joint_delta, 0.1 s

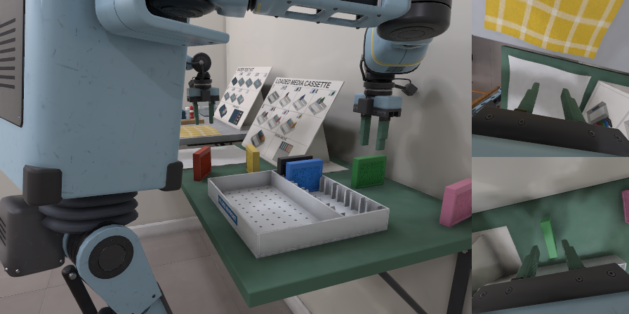R joints 93 42 -98 76 -91 76 -122, 541 -301 117, 0 1 -100, -39 -92 -1, 44. L joints 80 50 -80 91 -102 85 -75, 490 311 113, 0 -1 -100, 91 -42 0, 44. Torso joints 508. Base. Camera -276 -643 308, 67 69 -27, 71 -70 -1

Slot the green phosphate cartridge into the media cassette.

R496498499497498496499500
